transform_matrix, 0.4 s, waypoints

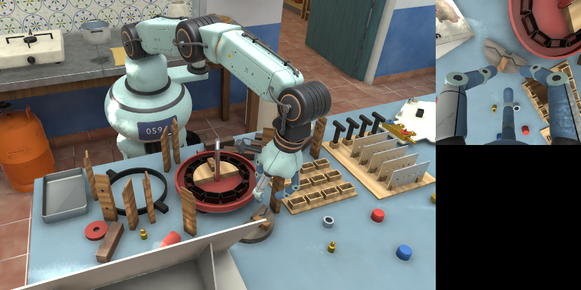R 624 138 127, -15 -13 -98, -51 86 -3, 42, tips 0 -29 146, 25 14 146, -25 14 146. Base. Camera 1129 -180 687, -75 29 -59, 36 93 1
matrix: -0.848 -0.507 -0.153 0.624 -0.492 0.861 -0.127 0.138 0.196 -0.033 -0.980 0.127; gripper: 0.042; thumb: 0.000 -0.029 0.146; index: 0.025 0.014 0.146; middle: -0.025 0.014 0.146
base: 0.000 0.000 0.000

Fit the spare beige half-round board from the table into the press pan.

matrix: -0.877 -0.451 -0.168 0.569 -0.436 0.892 -0.117 0.191 0.202 -0.029 -0.979 0.186; middle: -0.024 0.014 0.146
